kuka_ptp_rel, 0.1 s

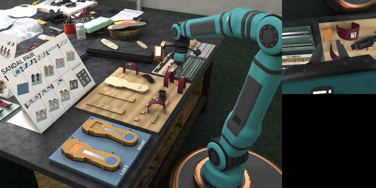R joints 39 -16 129 0 66 -47, 377 -252 74, 1 0 -100, -14 99 0, 42. Camera -9 988 805, 36 -75 -55, -90 -43 -1

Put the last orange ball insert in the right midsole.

PTP_REL {A1 -0.01, A2 0.31, A3 0.65, A4 0.00, A5 -0.95, A6 0.01}
